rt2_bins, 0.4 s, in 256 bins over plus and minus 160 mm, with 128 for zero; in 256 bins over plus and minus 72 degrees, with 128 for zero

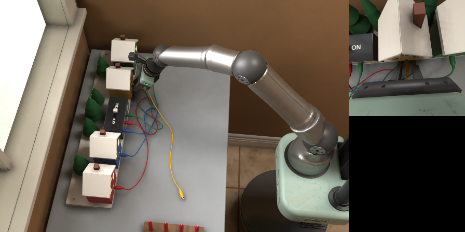R 699 -231 57, 50 0 -87, -1 -100 0, 25. Camera 463 724 1441, 5 -51 -86, -100 -9 0

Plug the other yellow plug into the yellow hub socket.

0 119 135 143 128 128 133 197
